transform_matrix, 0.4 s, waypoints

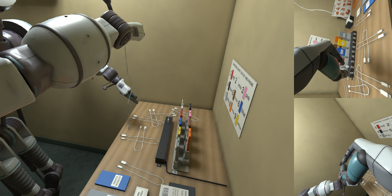R 589 -6 642, -38 89 -26, 92 39 -1, 2, tips 24 41 133, 27 71 136, 9 55 79. L 638 263 183, 64 9 -76, -34 93 -17, 10, tips 22 -36 153, 23 -80 155, 8 -54 93. Base. Camera 611 -797 718, 9 89 -44, 100 -10 2
right matrix: -0.095 0.921 -0.379 0.589 0.238 0.391 0.889 -0.006 0.967 -0.006 -0.256 0.642; gripper: 0.002; thumb: 0.024 0.041 0.133; index: 0.027 0.071 0.136; middle: 0.009 0.055 0.079
left matrix: -0.690 -0.336 0.641 0.638 -0.365 0.926 0.094 0.263 -0.625 -0.169 -0.762 0.183; gripper: 0.010; thumb: 0.022 -0.036 0.153; index: 0.023 -0.080 0.155; middle: 0.008 -0.054 0.093
base: 0.000 0.000 0.000

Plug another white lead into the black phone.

right matrix: -0.040 0.984 -0.175 0.569 0.263 0.180 0.948 -0.012 0.964 -0.008 -0.266 0.575; gripper: 0.000; thumb: 0.025 0.049 0.130; index: 0.028 0.064 0.132
left matrix: -0.716 -0.260 0.648 0.531 -0.307 0.951 0.042 0.142 -0.627 -0.169 -0.760 0.166; gripper: 0.011; thumb: 0.021 -0.036 0.153; middle: 0.008 -0.055 0.093
